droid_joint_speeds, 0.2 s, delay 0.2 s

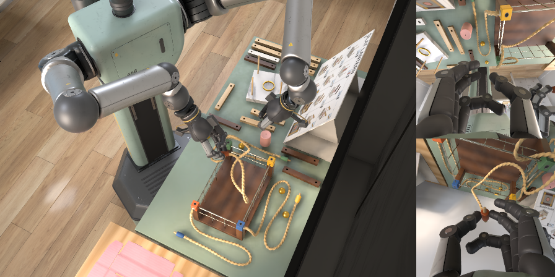R joints 121 11 -106 129 -65 -21 72, 475 50 258, 57 26 -78, -65 73 -23, 11, tips 0 -16 145, 23 24 147, 0 13 147, -23 -21 97. L joints 126 39 -131 101 -71 50 -104, 453 228 245, -38 -22 -90, 38 -92 7, 15, tips 0 16 145, 23 -19 147, 0 -16 147, -23 22 98. Torso joints 721. Base. Camera 1058 -305 1442, -46 25 -85, 55 83 -6

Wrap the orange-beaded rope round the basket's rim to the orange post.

[-0.06, -0.04, 0.01, -0.01, -0.02, -0.03, 0.15, 1.00, 0.000, 0.000, 0.000, 0.000, 0.000, 0.000, 0.000, 0.000, 0.000, 0.000, 0.000, 0.000, -0.01, -0.06, 0.00, -0.06, -0.02, 0.04, -0.01, 0.89, 0.000, 0.000, 0.000, 0.000, 0.000, 0.000, 0.000, 0.000, 0.000, 0.000, 0.000, 0.000, 0.000, 0.000, 0.000, 0.00]
